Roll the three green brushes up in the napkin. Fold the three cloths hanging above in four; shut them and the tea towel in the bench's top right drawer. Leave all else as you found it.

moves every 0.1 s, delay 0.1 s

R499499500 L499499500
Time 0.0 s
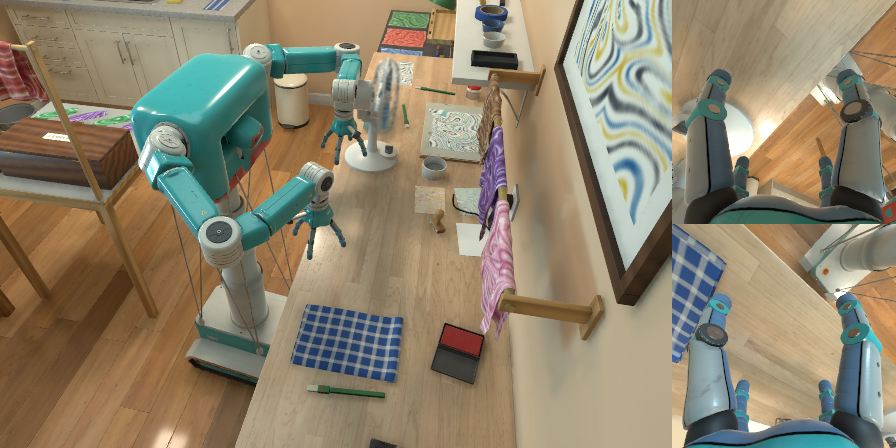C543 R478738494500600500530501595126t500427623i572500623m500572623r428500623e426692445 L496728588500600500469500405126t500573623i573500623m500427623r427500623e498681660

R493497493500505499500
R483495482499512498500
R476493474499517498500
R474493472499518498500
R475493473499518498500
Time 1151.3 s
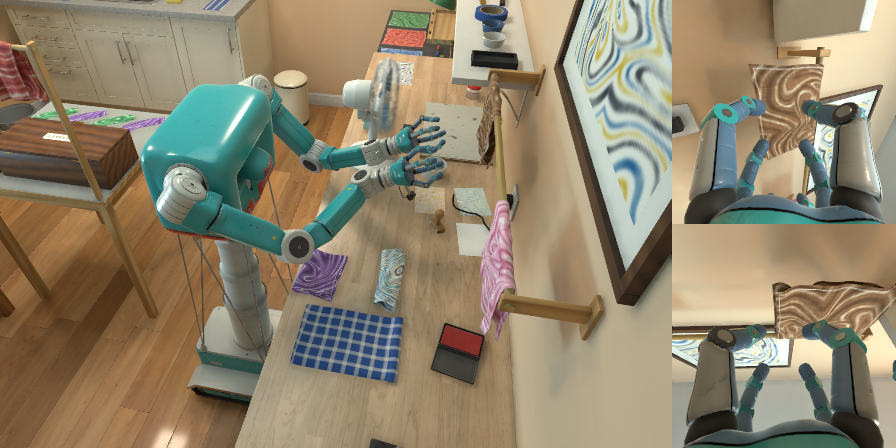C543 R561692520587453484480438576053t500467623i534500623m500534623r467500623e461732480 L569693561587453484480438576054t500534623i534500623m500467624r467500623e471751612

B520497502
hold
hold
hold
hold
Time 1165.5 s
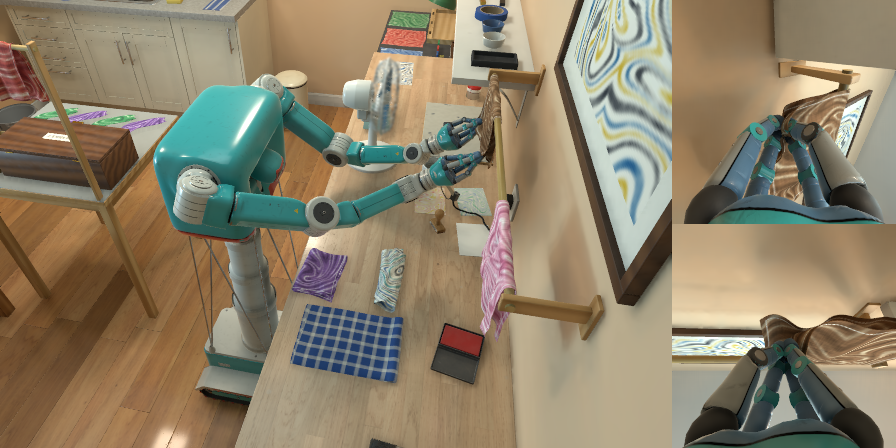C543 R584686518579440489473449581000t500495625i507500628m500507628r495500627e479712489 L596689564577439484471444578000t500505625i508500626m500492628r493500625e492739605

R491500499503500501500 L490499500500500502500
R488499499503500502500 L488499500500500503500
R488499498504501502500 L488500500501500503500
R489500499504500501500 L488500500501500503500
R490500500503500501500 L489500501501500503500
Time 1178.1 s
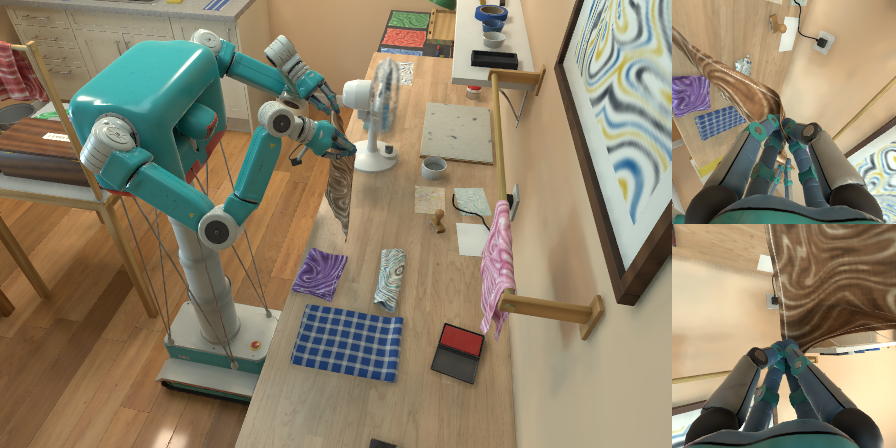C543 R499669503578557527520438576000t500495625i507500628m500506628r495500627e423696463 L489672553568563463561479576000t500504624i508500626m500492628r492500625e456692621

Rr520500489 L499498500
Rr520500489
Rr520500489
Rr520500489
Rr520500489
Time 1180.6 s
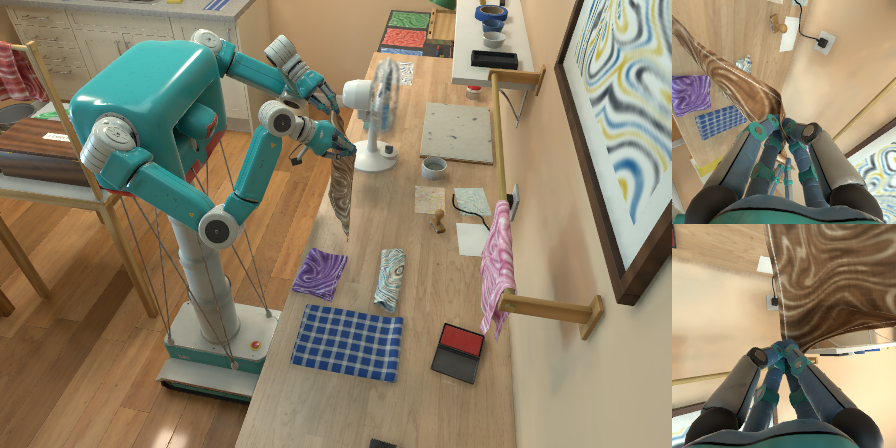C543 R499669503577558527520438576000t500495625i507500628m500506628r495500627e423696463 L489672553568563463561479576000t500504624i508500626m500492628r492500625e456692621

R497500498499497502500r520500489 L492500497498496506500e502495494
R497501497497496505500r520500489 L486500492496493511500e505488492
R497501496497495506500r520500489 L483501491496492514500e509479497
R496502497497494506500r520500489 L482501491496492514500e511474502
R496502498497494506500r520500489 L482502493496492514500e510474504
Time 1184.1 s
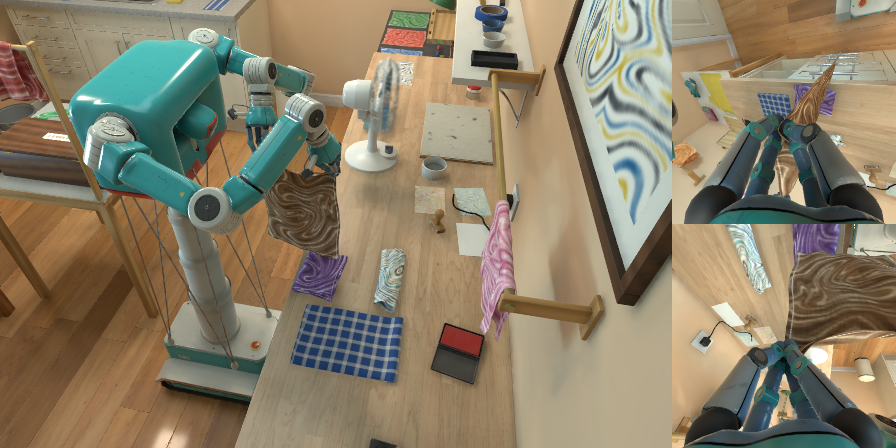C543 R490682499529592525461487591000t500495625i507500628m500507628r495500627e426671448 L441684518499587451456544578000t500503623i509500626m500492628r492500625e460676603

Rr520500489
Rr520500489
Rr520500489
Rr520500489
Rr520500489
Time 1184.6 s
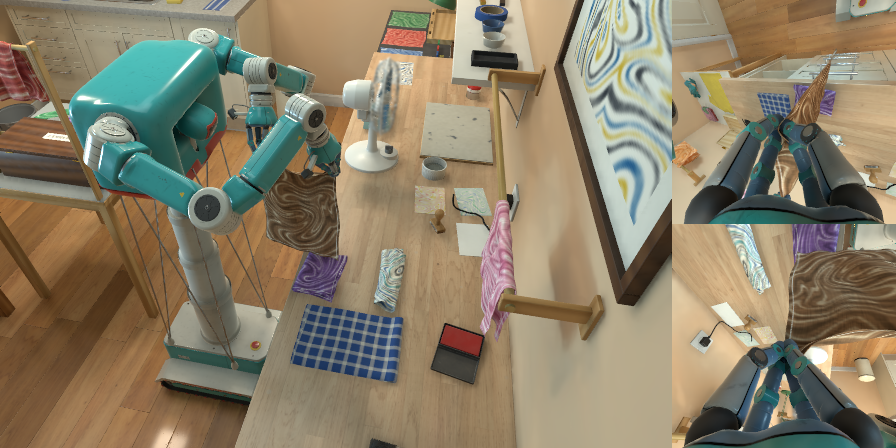C543 R490682499529592525461487591000t500495625i507500628m500507628r495500627e426671448 L441684518499587451456544578000t500503623i509500626m500492628r492500625e460676603

Rr520500489
Rr520500489
Rr520500489 B504500504
Rr520500489 B516500514
Rr520500489 B531501527
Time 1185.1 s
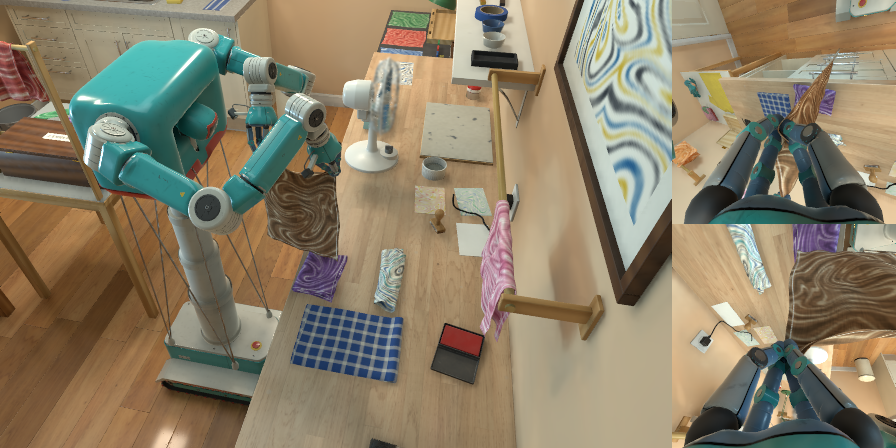C543 R490681499529592525461487591000t500495625i507500628m500507628r495500627e427671448 L442684518499587451456544578000t500503623i509500626m500492628r492500625e460676603

R506501501r520500489 B542501538
Rr520500489 B545501541
Rr520500489 B541501538
Rr520500489 B528503522
Rr520500489 L493497501500500499500
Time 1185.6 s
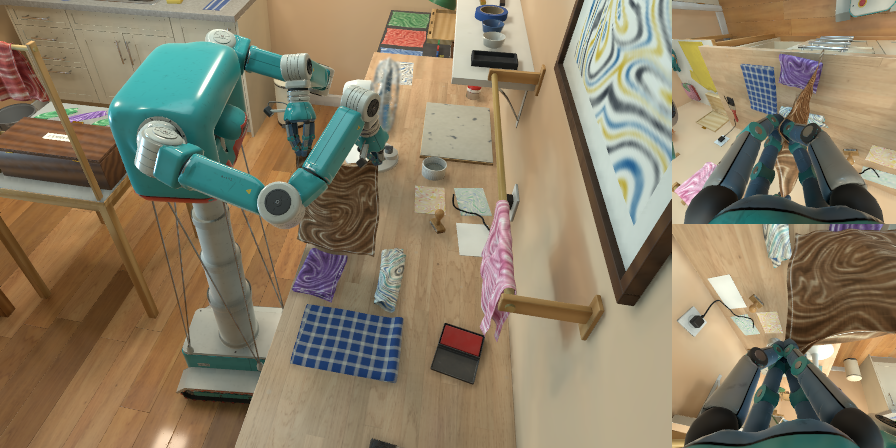C543 R520682513524593529449487585000t500495625i507500628m500507628r495500627e460671453 L469685525505587451445543571000t500503623i509500626m500492628r492500625e473676612

R492496499r520500489
Rr520500489
Rr520500489
Rr520500489
Rr520500489
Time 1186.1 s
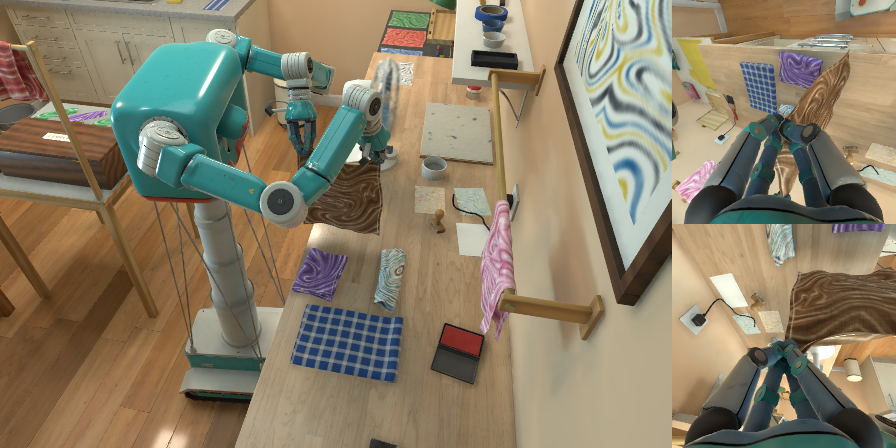C543 R520682512525592529449487585000t500495625i507500628m500507628r495500627e463671453 L469684525506587451446544572000t500503623i509500626m500492628r492500625e476676612

Rr520500489
Rr520500489
Rr520500489
Rr520500489
Rr520500489 B500500500
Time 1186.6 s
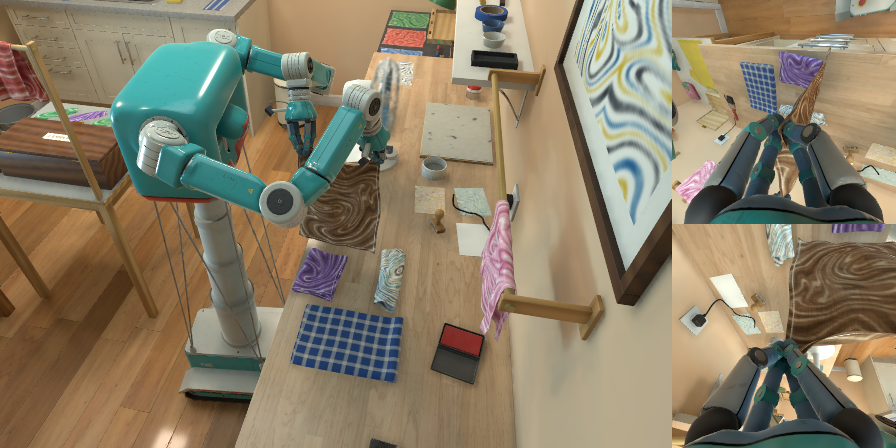C543 R519682512525592529450487585000t500495625i507500628m500507628r495500627e463671453 L469684525506587451446544572000t500503623i509500626m500492628r492500625e476676611

R498498500r520500489
Rr520500489
Rr520500489
Rr520500489
Rr520500489
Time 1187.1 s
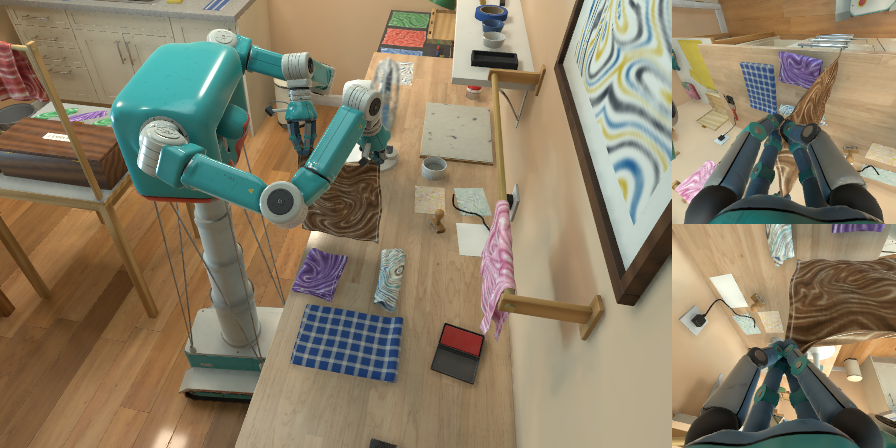C543 R519682512525592529450487585000t500495625i507500628m500507628r495500627e463671453 L469684525506587451446544572000t500503623i509500626m500492628r492500625e476676611

Rr520500489
Rr520500489
Rr520500489
Rr520500489
Rr520500489
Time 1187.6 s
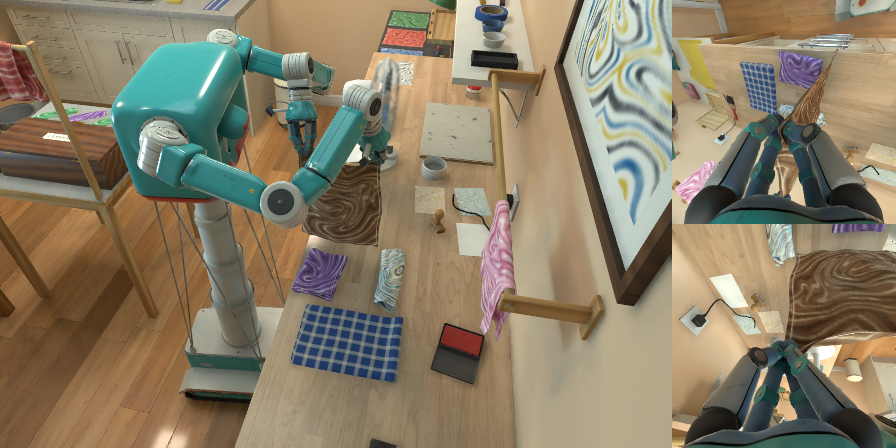C543 R519682512525592529450487585000t500495625i507500628m500507628r495500627e463671453 L469684525506587451446544572000t500503623i509500626m500492628r492500625e476676611

Rr520500489
Rr520500489
Rr520500489
Rr520500489
Rr520500489
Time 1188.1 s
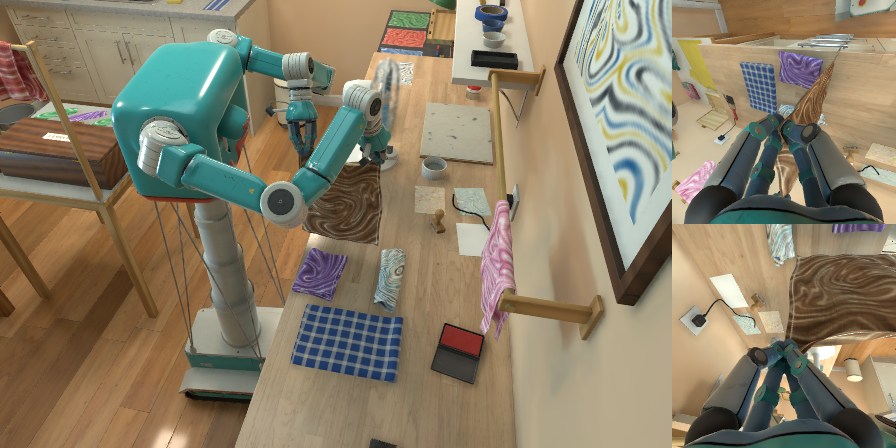C543 R519682512525592529450487585000t500495625i507500628m500507628r495500627e463671453 L469684525506587451446544572000t500503623i509500626m500492628r492500625e476676611

Rr520500489
Rr520500489
Rr520500489
Rr520500489
Rr520500489
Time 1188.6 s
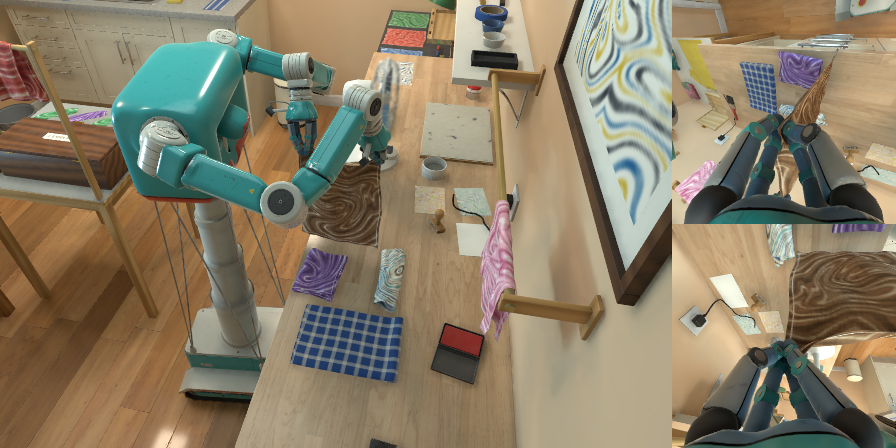C543 R519682512525592529450487585000t500495625i507500628m500507628r495500627e463671453 L469684525506587451446544572000t500503623i509500626m500492628r492500625e476676611

Rr520500489
R499501500500499500500r520500489 L498501500
R501509500501496499500r520500489 L497510499501501499500
R502517501502494499500r520500489 L496517499502502498500
R503520502502493499500r520500489 L497519500502502498500
R503518506502493499500r520500489 L498519503503502498500
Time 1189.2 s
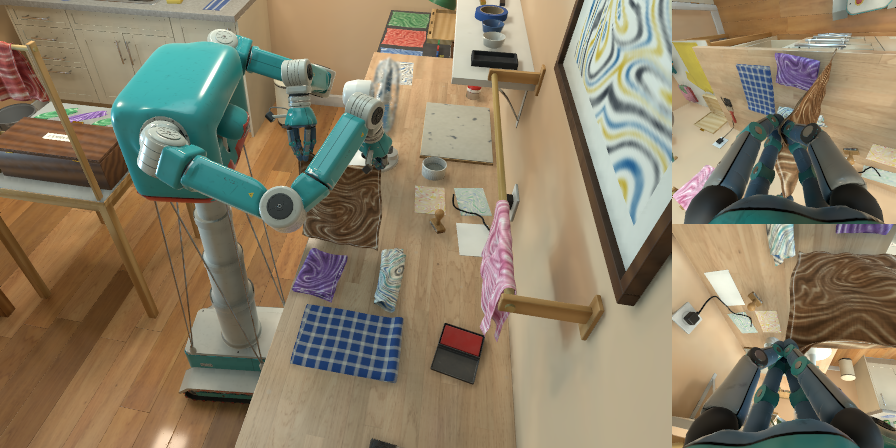C543 R520687512524592532444486582000t500495625i507500628m500507628r495500627e462674452 L468690524506588453448543574000t500503623i509500626m500492628r492500625e476678612

R503515510502496499500r520500489 L499516509504501499500
R503513514502499499500r520500489 L501513514504499499500
R503512517503499499500r520500489 L502512517504499499500
R503512519503499499500r520500489 L502511519504499499500
R503511519503500499500r520500489 L503511519505499499500
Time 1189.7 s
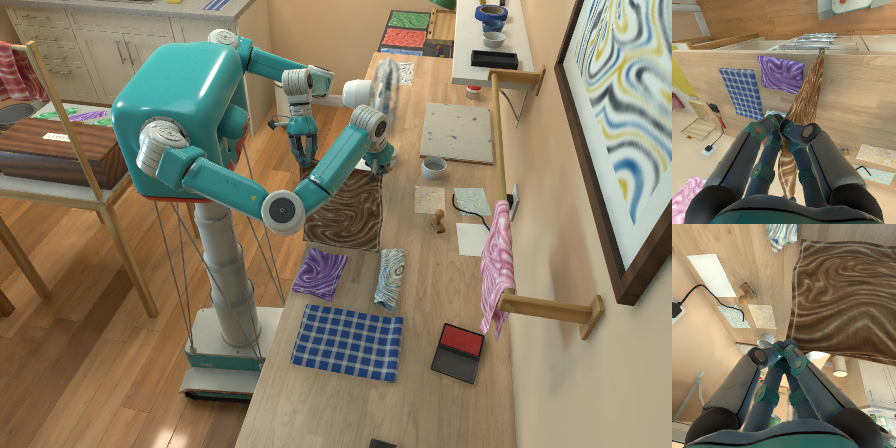C543 R523696519523590537439483578000t500495625i507500628m500507628r495500627e462679455 L469698531508591459449539577000t500503623i509500626m500492628r492500625e475681616

R502511519503500499500r520500489 L503512519505499499500
R502512519503500499500r520500489 L502512519505500499500
R502514518503500499500r520500489 L502513519505499499500
R502514518503499499500r520500489 L502513518505499499500
R503514517503499499500r520500489 L503514517505499499500
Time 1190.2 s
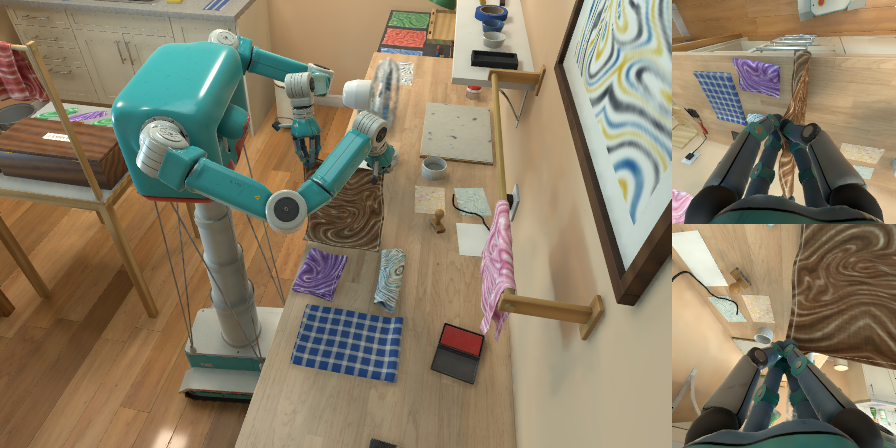C543 R524703529524587542439480577000t500495625i507500628m500507628r495500627e462684461 L471706541510594467449533579000t500503623i509500626m500492628r492500625e474683624

R503514518503499499500r520500489 L503514517505499499500
R502514518503500499500r520500489 L503514518504499499500
R502514517503500499500r520500489 L502514518504499499500
R502514517r520500489 L502515517505499499500
R502515516502499499500r520500489 L502514516505500499500
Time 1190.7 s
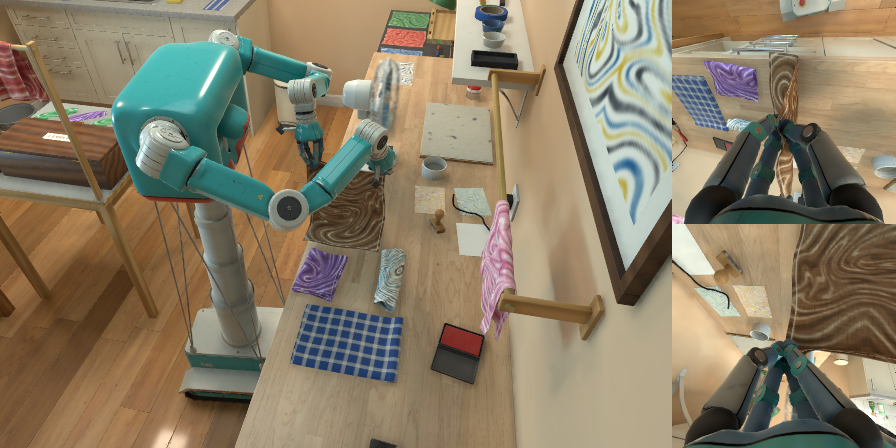C543 R526712538525585547438477575000t500495625i507500628m500507628r495500627e462688467 L473714551512596475448528581000t500503623i509500626m500492628r492500625e472686632

R502515516502499498500r520500489 L502515516504500499500
R502516515502500498500r520500489 L502516515504499499500
R501515516502500499500r520500489 L502515515504499499500
R501516515502500499500r520500489 L502516515504499500500
R502516515502500498500r520500489 L502516515503499499500
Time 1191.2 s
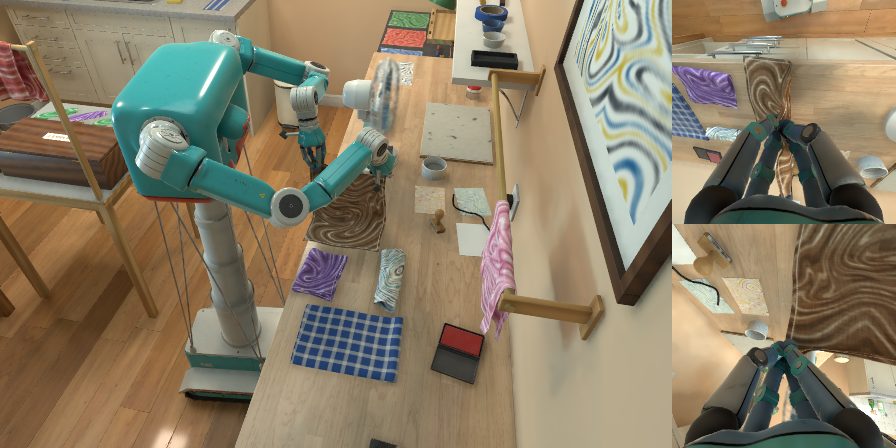C543 R528721547526583550437475573000t500495625i507500628m500507628r495500627e461692474 L474723559514597483447522582000t500502623i509500626m500492628r492500625e470688638

R502516515r520500489 L502515515504499499500
R501515515502499499500r520500489 L502515515504499499500
R502515515502499499500r520500489 L502516515504499499500
R502516515502500498500r520500489 L502516515504500499500
R502515515r520500489 L502515515504500499500
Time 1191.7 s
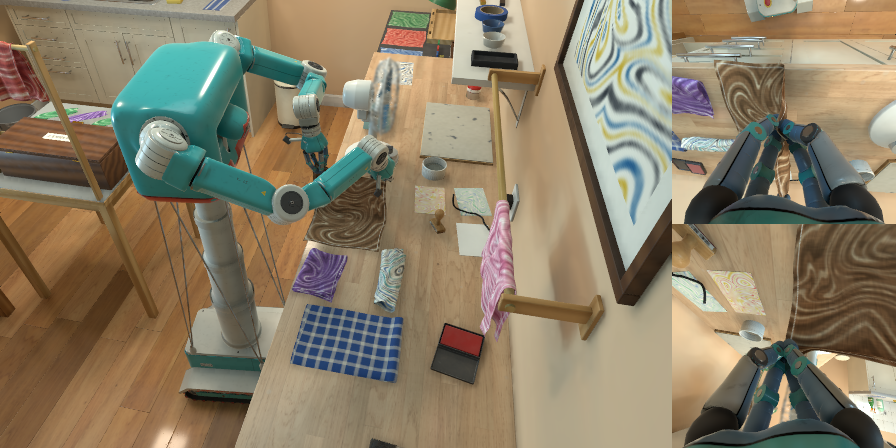C543 R530730555527580553436474572000t500495625i507500628m500507628r495500627e460695480 L476732567516598490446517583000t500502623i509500626m500492628r492500625e467691644

R501514513501500499500r520500489 L501513513503499499500
R500507508r520500489 L500507507
Rr520500489
Rr520500489 L499499500
Rr520500489
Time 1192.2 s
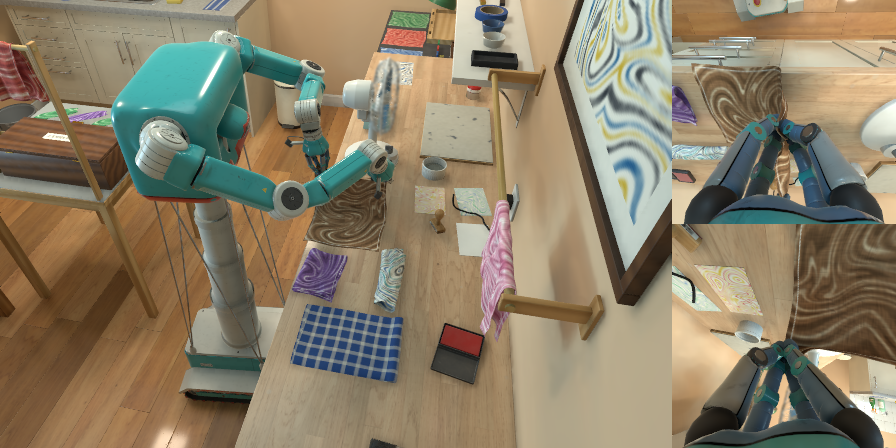C543 R531735560528579554435474572000t500495625i507500628m500507628r495500627e459696486 L477737572516598493446515583000t500502623i509500626m500492628r492500625e465692648

Rr520500489
Rr520500489
R500498499r520500489
Rr520500489
Rr520500489
Rr520500489
Rr520500489
Rr520500489
Rr520500489
Rr520500489
R498498495r520500489 L498498494501500501500
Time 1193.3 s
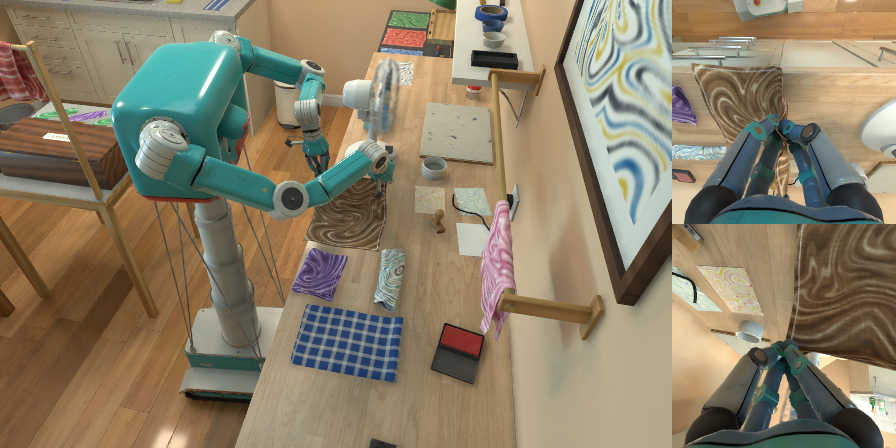C543 R531735559528579554436474572000t500495625i507500628m500507628r495500627e459696486 L477737572516598493446515583000t500502623i509500626m500492628r492500625e465692648

R497497488r520500489 L497498487502500501500
R496498483r520500489 L496499483503500502500
R495500483r520500489 L496501483503500502500
R495503484r520500489 L496504484503500502500
R496506484r520500489 L496507484
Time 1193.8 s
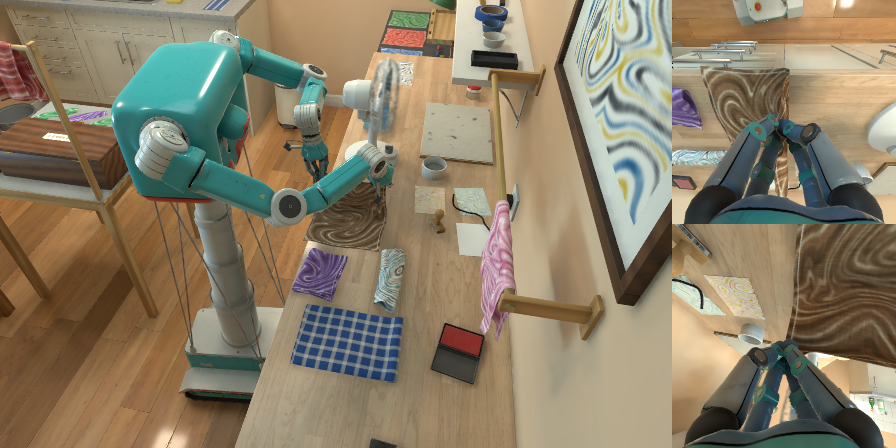C543 R530735553528579554436474572000t500495625i507500628m500507628r495500627e458698480 L476738565514599496446511583000t500502623i509500626m500492628r492500625e468693640

R496510483500499501500r520500489 L496510484502499502500
R497512483r520500489 L496512484
R496514484500500501500r520500489 L496513485502500502500
R496514484r520500489 L496513485502500502500
R496513483500500501500r520500489 L496512485502500502500
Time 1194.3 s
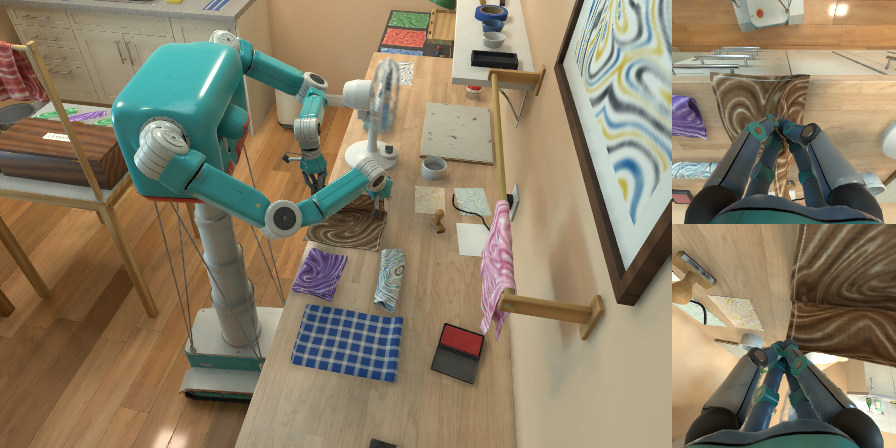C543 R528741544527580554435473571000t500495625i507500628m500507628r495500627e455702473 L474744557510599500445505583000t500502623i509500626m500492628r492500625e468696629

R496513484500500501500r520500489 L496512484
R496514484499501501500r520500489 L496513484501500502500
R496513484r520500489 L496513485502500502500
R496514484500500501500r520500489 L496513485503500502500
R497514484r520500489 L496512485503500501500
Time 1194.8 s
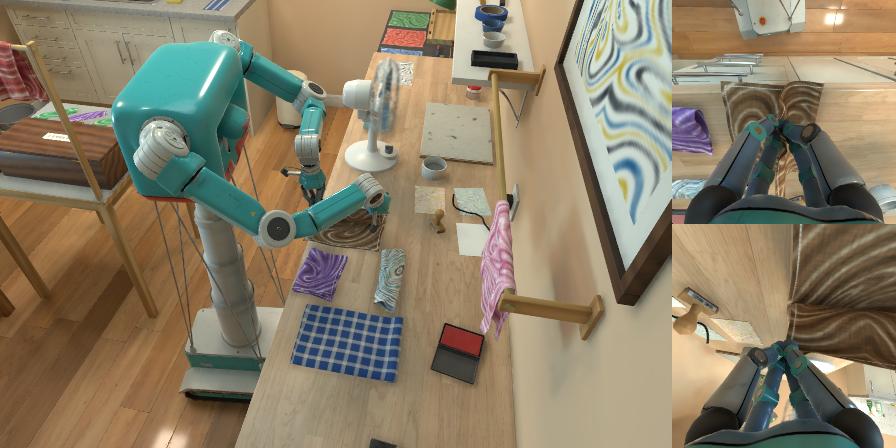C543 R526749536526581553436473572000t500495625i507500628m500507628r495500627e451705468 L472751549506600504445500583000t500502623i509500626m500492628r492500625e467699619

R497514484499500500500r520500489 L496512485503500501500
R496514484r520500489 L497512485503500501500
R496515485r520500489 L496512485504500501500
R496515484r520500489 L496513484504500500500
R496514484499500500500r520500489 L496513485504500500500
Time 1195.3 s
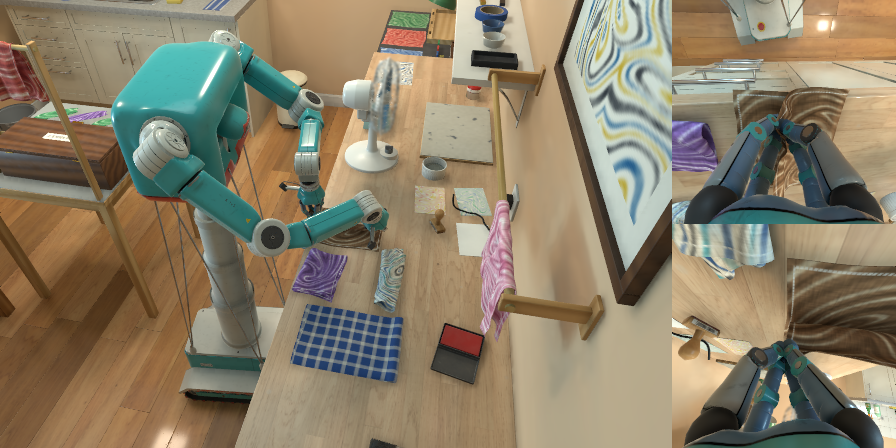C543 R525758527525581553436473572000t500495625i507500628m500507628r495500627e448708464 L471759541504599510445494583000t500502623i509500626m500492628r492500625e464700608

R496514485r520500489 L496512486503499501500
R496514487r520500489 L496512486504499500500
R497513487r520500489 L497513487504500499500
R497509490r520500489 L497508491503501499500
Rr520500489 L498502497
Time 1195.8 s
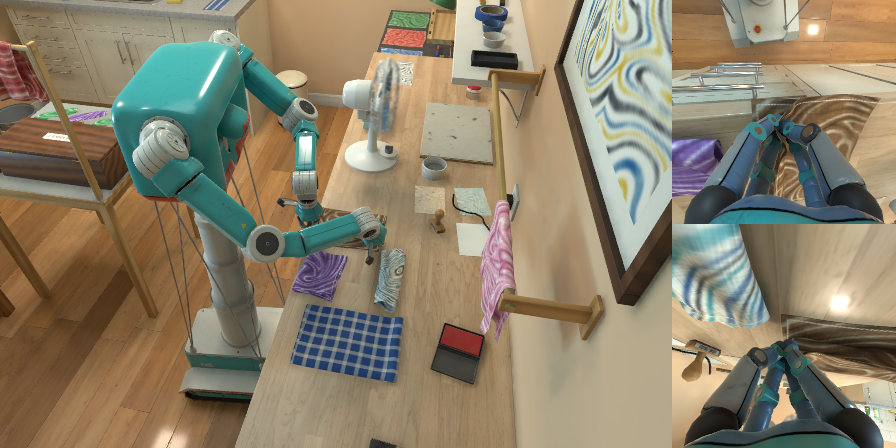C543 R523766519525582552436473572000t500495625i507500628m500507628r495500627e445711462 L469766533504598518444487582000t500502623i509500626m500492628r492500625e460701595

Rr520500489 L499499500500500500500
Rr520500489
Rr520500489
Rr520500489
Rr520500489 L499499500
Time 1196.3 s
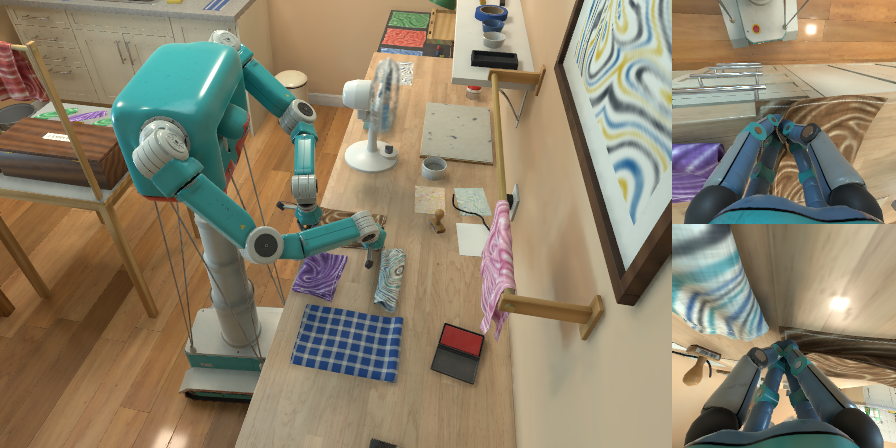C543 R523767518525582552437473573000t500495625i507500628m500507628r495500627e444711461 L469767532504598519444487582000t500502623i509500626m500492628r492500625e459701593

R499499499499500500500r520500489 L499500499
R498501498r520500489 L499502497
R498501498499501500500t500511493i481500490m500481491r516500491 L498501497t500491494i480500487m500523487r518500488
R498500499499501500500t500507496i487500494m500487494r509500495 Lt500495497i486500492m500515491r513500493
R499498500499500500500t500495498i502500495m500503497r497500495 L499499500t500508500i501500496m500498495r498500497
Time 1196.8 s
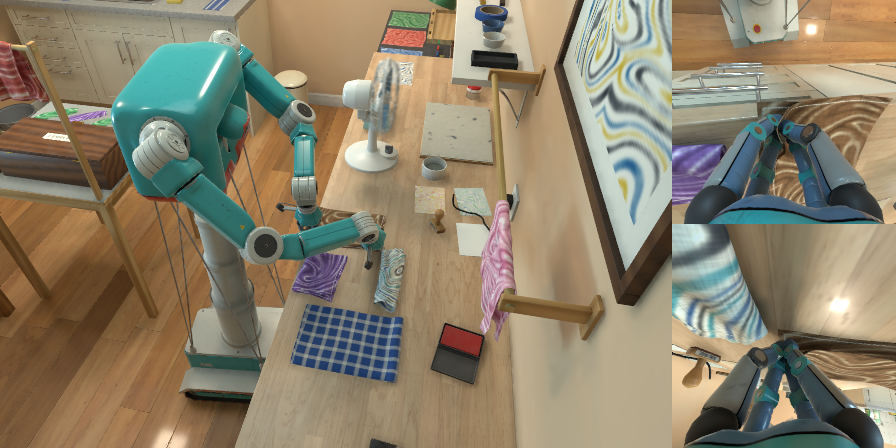C543 R523768518525582551437474573000t500495625i507500628m500507628r495500627e444711461 L469768531504598519444487582000t500502623i509500626m500492628r492500625e458701592

R499498500t500491498i507500495m500511498r490500498 Lt500512500i505500497m500495495r494500498
R499498500499500500500i508500494m500513496r487500497 Lt500513500i505500496m500494494r494500497
Rt500498500i503500495m500505494r497500498 L499499499t500507501i500500497m500497496r499500499
R498498500498500501500t500497500i505500499m500504497r496500498 Lt500506501i505500500m500494500r495500501
R498497500496501501500t500498500i502500501m500500499r499500499 L499498499499500500500t500503501r496500501
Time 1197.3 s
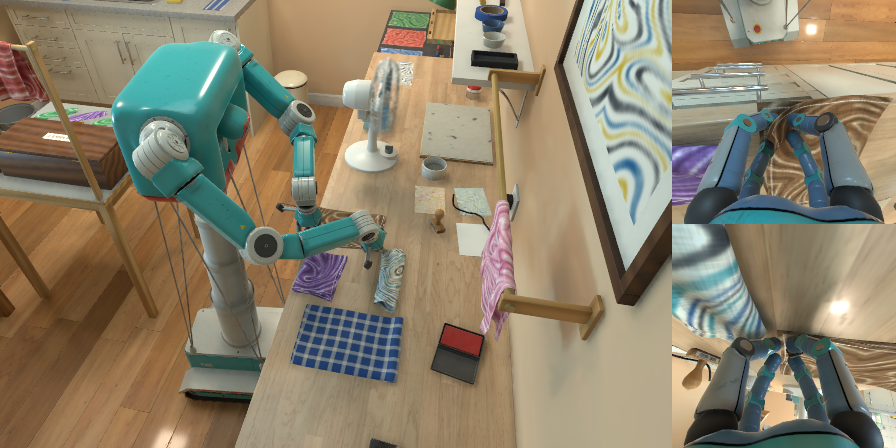C543 R522768517525583549437475574015t500487623i513500622m500516624r486500624e444711461 L469768531504598519444487582013t500514623i513500622m500488621r487500622e458701592

R498497500495501501500t500494500i505500502m500504501r494500500 Lt500505500i507500501m500494501r493500500
R498497501495501501500t500497500i502500501m500501501r497500500 L499499500499500500500t500501500i503500501m500497501r497500500
R498497500496501501500t500497500i503500501m500503501r496500500 L499499498499500500500t500502500i503500500m500497501r496500500
R497497498496501500500i502500500m500501500 L498498496498500500500i502500500
R496497496496501501500t500498500i502500500m500502500 L498497494
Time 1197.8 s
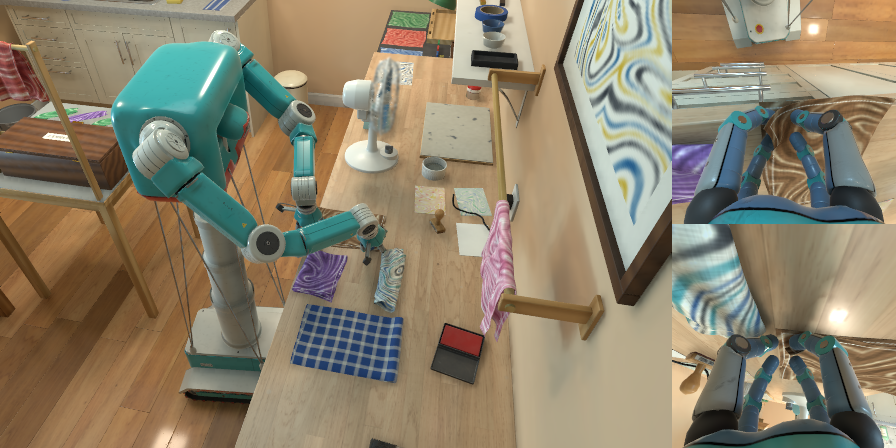C543 R522767517524587542439480577022t500482623i517500623m500518623r483500623e446710461 L469768531504598517444488582024t500519623i519500623m500482623r482500623e458701592

R496497496495500501500i502500500 L498498494499500501500t500501500m500498500
R497496497495500501500r499500500 L498498494498500501500i501500500
R497496496495501501500 L498498494
L498498496
R498498499
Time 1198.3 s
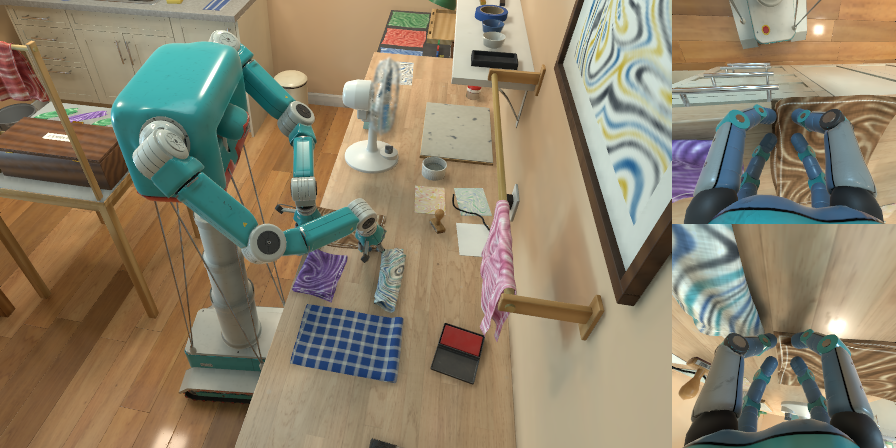C543 R520766515523591534440486579025t500481623i520500623m500519623r481500623e446709460 L468768527503599514445490583027t500520623i520500623m500479623r480500623e457701591

hold
hold
R496492501498500499500t500498500i501500500m500502500r499500500 L497492504497505498500t500501500i501500500m500499500r499500500
R493485501497501498500t500496500i503500500m500504500r497500500 L495486507494510496500t500502500i502500500m500498500r498500500
R492482502497501497500t500497500m500503500r497500500 L494485510494512496500t500502500r498500500
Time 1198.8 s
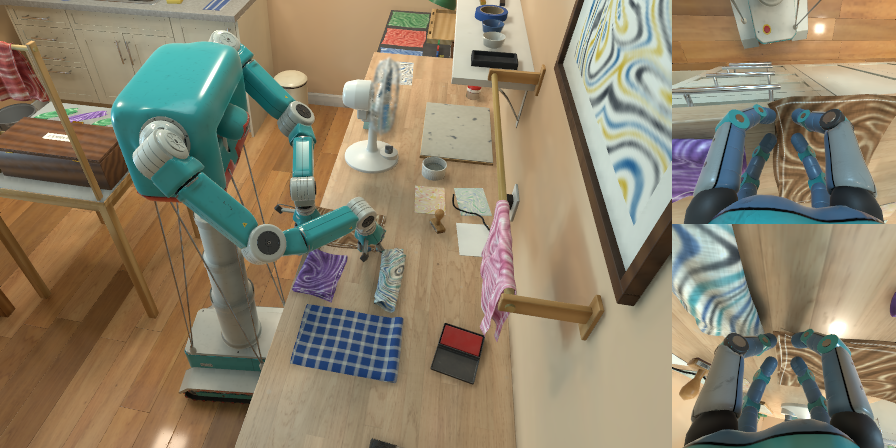C543 R519765515524592533440487579026t500480623i520500623m500520623r480500623e446708459 L468766527504599512447492584028t500520623i521500623m500479623r479500623e458701592

R492483502496500497500t500497500i504500500m500504500r496500500 L494485511494512496500t500503500i502500500m500498500r497500500
R492484502496500498500t500498500 L494487511494512496500t500502500i502500500r498500500
R490485503497501498500t500497500i503500500m500503500r497500500 L495489511494512496500t500502500i502500500m500498500r498500500
R486488504496501496500 L494491512497513495500i502500500
R483492505495501494500t500498500i503500500m500502500r497500500 L494494513500514493500t500502500i502500500m500498500r498500500
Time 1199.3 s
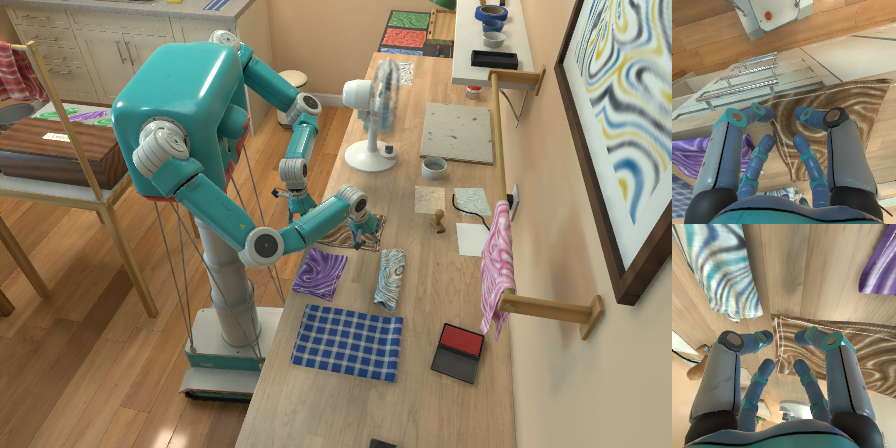C543 R515757516528592526441495581036t500475623i524500623m500525623r476500623e445708455 L465760532513599499467506594034t500524623i523500623m500477623r476500623e463701606

R480495506495501493500m500502500 L495497514502515492500e508491511
R479497506496502493500t500498500i503500500m500503500r497500500 L496498515502515492500t500502500i502500500m500498500r498500500
R479497507496502493500m500502500 L496499515502515492500r498500500
R478497507495502494500t500497500i502500500m500502500r498500500 L495500515502514492500t500502500i502500500m500498500r498500500
R478497507495501494500t500498500r498500500 L495500516502514491500m500498500
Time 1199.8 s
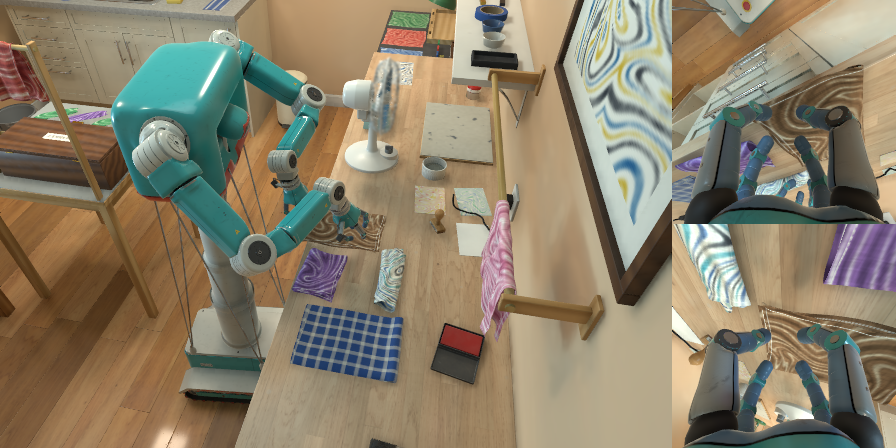C543 R506755518540590518443509582042t500472623i528500623m500528623r472500623e440711452 L463758540526596495495507600039t500526623i526500623m500474623r474500623e467697613

R478498507495501494500t500497500i502500500m500503500r497500500 L495500516502515491500t500502500i502500500m500498500r498500500
R478498507495501493500m500502500 L496500516502515492500
R477500508495501493500t500498500i502500500m500502500 L496500516502515492500t500502500i502500500m500498500r498500500
R475501508495502493500i502500500 L496500515502514492500i502500500
R473503508496502492500t500499500i502500500m500502500r498500500 L496501515502514492500t500502500i502500500m500498500r498500500
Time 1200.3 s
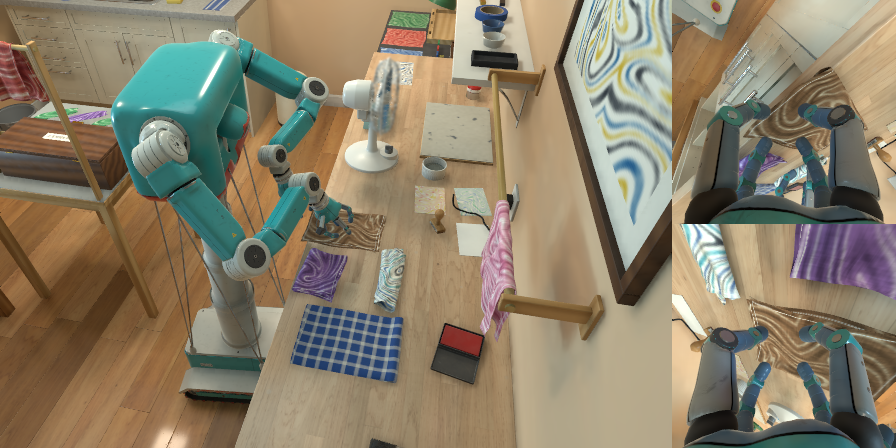C543 R494754522551586508447524582048t500469623i530500623m500531623r469500623e436716453 L461759548539592489523502597044t500529623i528500623m500472623r472500623e469694619

R472504508496502492500t500499500 L497502515502515492500i502500500m500498500r498500500
R472505508496502492500t500498500i502500500m500502500 L497503514503515492500i502500500m500498500r498500500
R472505509496502492500 L499504512504513491500t500501500
R472506509496502492500t500498500i502500500m500502500r498500500 L500506510506511491500t500501500i502500500m500498500r498500500
R473507508496502492500t500499500 L501507508507511491500i501500500
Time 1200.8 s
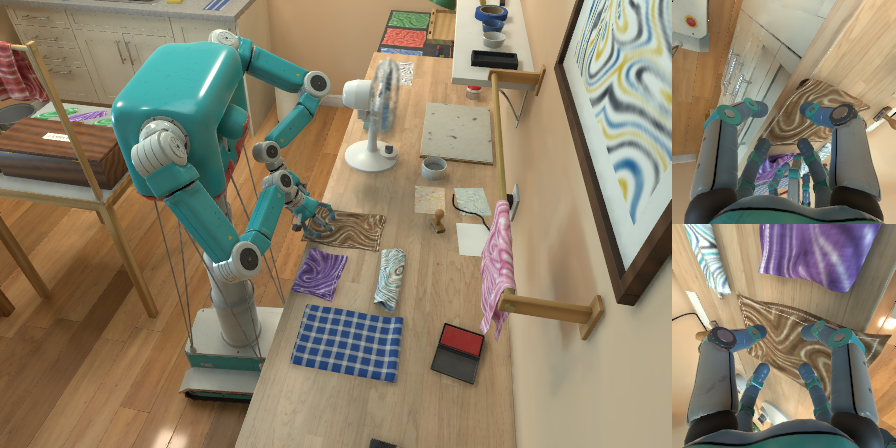C543 R480757526563577500455537581053t500467623i533500624m500533623r467500624e428722457 L460761556549585482547492588048t500531623i531500623m500469623r469500623e471691624

R473508507496501492500 L501508507507511490500t500501500i501500500
R475510506 L502509508507511490500t500501500i501500500r499500500
R478512506 L502509508507511490500t500502500m500499500r499500500e501498491
R480515505 L502509507507511491500i501500500r499500500
R481516504 L502509507506511491500i502500500m500498500r498500500
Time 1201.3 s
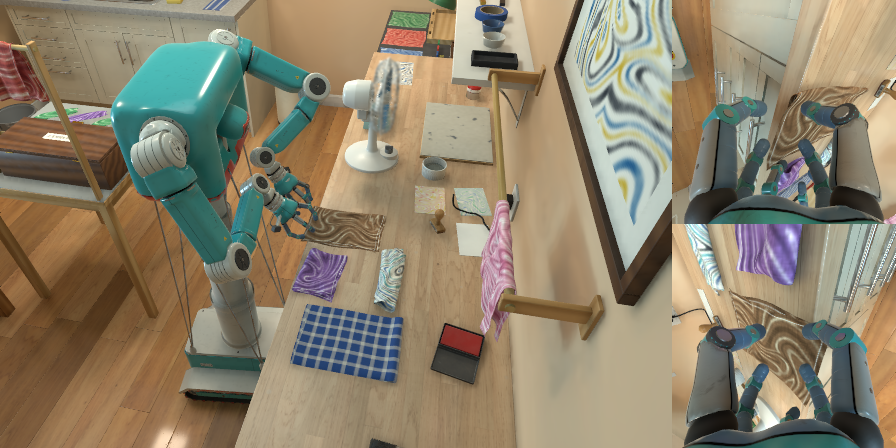C543 R467762530571571495460545580055t500466623i534500624m500534623r466500624e421727461 L462765560559578481561472574052t500533623i533500623m500468623r467500623e471690620

R481516504 L503510507506511490500t500501500
R482515504 L502509507506510491500r499500500
R488509502 L501505504504506495500
L500501501502502498500
hold
